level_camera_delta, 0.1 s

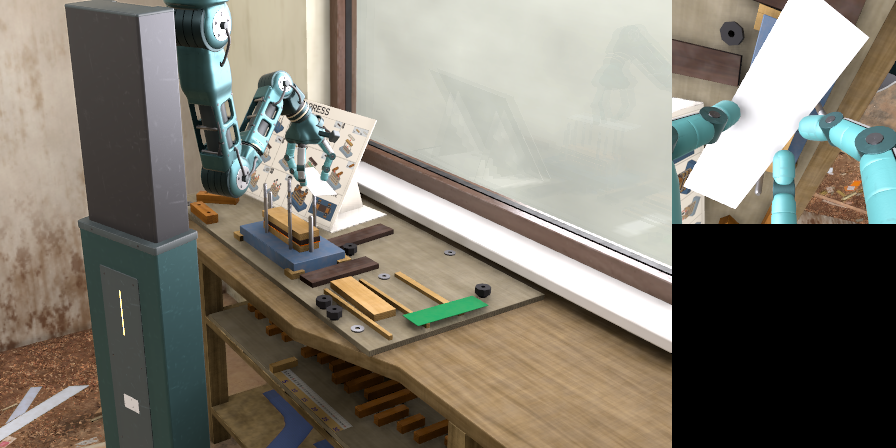R -77 699 2061, -1 100 -1, -93 -1 -36, 42, tips 0 -47 153, 19 11 152, -16 9 150. Base. Camera 926, 0 37 93, 100 0 0

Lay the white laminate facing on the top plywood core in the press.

R467503518501482500485t500506499i497498498m502499499 B500500500
